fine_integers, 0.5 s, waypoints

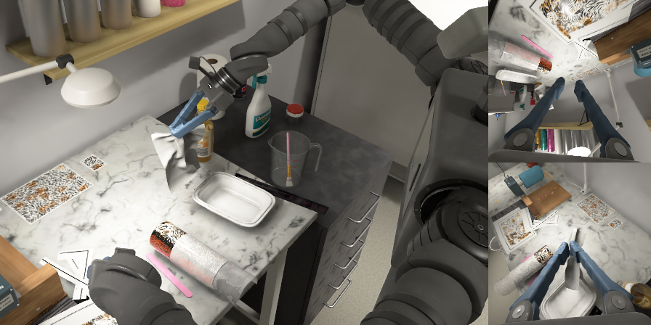R 652 -75 320, 54 48 -69, 67 -74 0, 1. L 581 319 287, 47 -53 -71, 86 45 24, 22. Camera 201 778 1047, 23 -72 -65, -93 -35 6
65242,-7452,31961,-24820,-9534,-10599,124,58112,31915,28727,13196,19650,-2411,2207

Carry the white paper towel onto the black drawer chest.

58606,-13131,36437,-25393,-8659,-10783,0,58117,31909,28719,13198,19660,-2402,2207
